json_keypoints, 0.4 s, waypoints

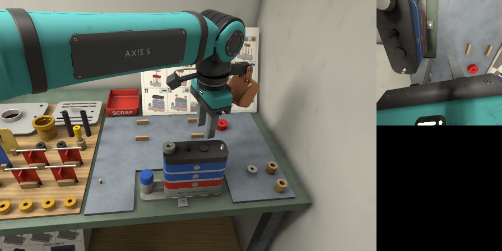R 710 -44 133, 0 0 -100, 35 94 0, 40. Camera 337 -333 512, 57 53 -63, 71 -70 5
{"arm": {"points": [711.0, -44.2, 253.4, 699.9, -72.5, 133.4, 721.0, -16.2, 133.3]}}

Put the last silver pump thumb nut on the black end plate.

{"arm": {"points": [766.8, -113.5, 216.9, 778.9, -141.6, 97.0, 755.3, -86.3, 96.8]}}
